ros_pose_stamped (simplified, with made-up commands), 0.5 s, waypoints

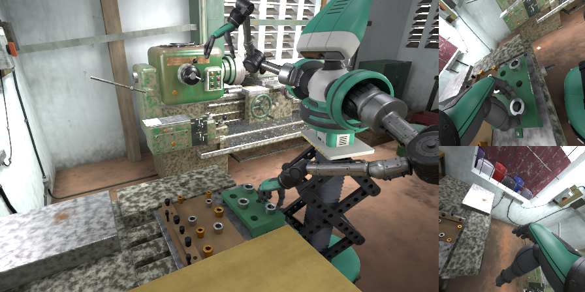R 455 -202 587, 0 0 -100, 100 0 0, 96, tips 15 -12 123, 21 106 124, 4 106 125, -13 107 122, -28 104 102. L 308 206 88, -1 -1 -100, -64 77 0, 42, tips 15 -17 124, 24 -74 125, 7 -75 125, -11 -43 56, -22 -41 51. Base. Camera 581 959 683, -9 -90 -42, -99 10 -1
right_pose: {position: {x: 0.4553, y: -0.2024, z: 0.5866}, orientation: {x: 0.707, y: 0.707, z: 0.002, w: 0.001}}
right_gripper: {position: 0.0960}
right_thumb: {thumb_x: 0.0149, thumb_y: -0.0120, thumb_z: 0.1231}
right_index: {index_x: 0.0211, index_y: 0.1056, index_z: 0.1242}
right_middle: {middle_x: 0.0039, middle_y: 0.1063, middle_z: 0.1253}
right_ring: {ring_x: -0.0126, ring_y: 0.1067, ring_z: 0.1216}
right_little: {little_x: -0.0282, little_y: 0.1044, little_z: 0.1022}
left_pose: {position: {x: 0.3081, y: 0.2062, z: 0.0882}, orientation: {x: 0.341, y: -0.940, z: 0.002, w: 0.004}}
left_gripper: {position: 0.0423}
left_thumb: {thumb_x: 0.0154, thumb_y: -0.0172, thumb_z: 0.1242}
left_index: {index_x: 0.0242, index_y: -0.0741, index_z: 0.1252}
left_middle: {middle_x: 0.0065, middle_y: -0.0749, middle_z: 0.1250}
left_ring: {ring_x: -0.0105, ring_y: -0.0425, ring_z: 0.0559}
left_little: {little_x: -0.0221, little_y: -0.0414, little_z: 0.0510}
base: {forward: 0.0000, left: 0.0000, turn_left: 0.000}

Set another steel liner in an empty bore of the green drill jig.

right_pose: {position: {x: 0.4556, y: -0.2024, z: 0.5863}, orientation: {x: 0.707, y: 0.708, z: 0.002, w: 0.000}}
left_pose: {position: {x: 0.4530, y: 0.2379, z: 0.0825}, orientation: {x: 0.456, y: -0.890, z: -0.003, w: -0.002}}
left_gripper: {position: 0.0455}
left_thumb: {thumb_x: 0.0154, thumb_y: -0.0155, thumb_z: 0.1242}
left_index: {index_x: 0.0242, index_y: -0.0769, index_z: 0.1250}
left_middle: {middle_x: 0.0065, middle_y: -0.0768, middle_z: 0.1248}
left_ring: {ring_x: -0.0103, ring_y: -0.0402, ring_z: 0.0651}
left_little: {little_x: -0.0210, little_y: -0.0398, little_z: 0.0584}
